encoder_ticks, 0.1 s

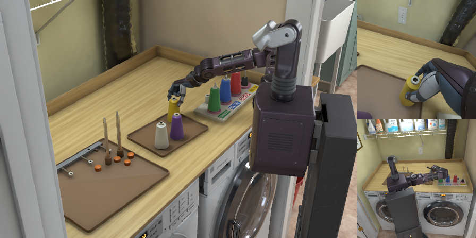R joints 96 96 -113 102 64 -32 67, 446 -470 95, 28 32 -90, 78 -62 2, 29, tips 13 11 105, 13 67 106, 5 36 61, -8 34 55, -18 33 50. Torso joints 829. Base. Camera 107 1213 1054, 16 -84 -52, -98 -19 0
3143,3145,763,3207,2780,1685,2810,29,13,11,105,13,67,106,5,36,61,-8,34,55,-18,33,50,829,0,0,2048

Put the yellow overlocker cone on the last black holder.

3142,3144,761,3206,2780,1686,2810,23,13,15,105,13,62,106,5,36,62,-8,34,55,-18,33,50,829,0,0,2048
